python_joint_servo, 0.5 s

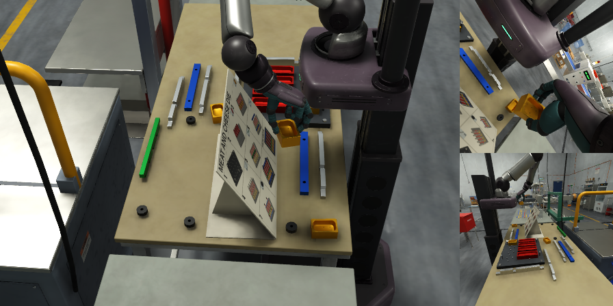R joints 10 56 76 119 -21 63 -123, 186 261 1178, -5 23 -97, -96 -28 -2, 40, tips 15 19 124, 24 74 125, 6 74 125, -10 43 55, -22 41 51. Torso joints 932. Base. Camera 207 1258 2058, 9 -71 -70, -100 -9 -3
arm.servo_j([0.179, 0.971, 1.322, 2.085, -0.368, 1.097, -2.145])
arm.gripper.move(0.040)
arm.move_thumb(0.015, 0.019, 0.124)
arm.move_index(0.024, 0.074, 0.125)
arm.move_middle(0.006, 0.074, 0.125)
arm.move_ring(-0.010, 0.043, 0.055)
arm.move_little(-0.022, 0.041, 0.051)
torso.move(0.932)
base.move(0.000, 0.000, 0.000)

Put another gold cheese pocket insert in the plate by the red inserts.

arm.servo_j([0.189, 0.960, 1.312, 2.161, -0.353, 1.021, -2.088])
arm.gripper.move(0.026)
arm.move_thumb(0.017, 0.047, 0.117)
arm.move_index(0.023, 0.059, 0.122)
arm.move_middle(0.006, 0.061, 0.121)
arm.move_ring(-0.010, 0.043, 0.056)
arm.move_little(-0.021, 0.041, 0.051)
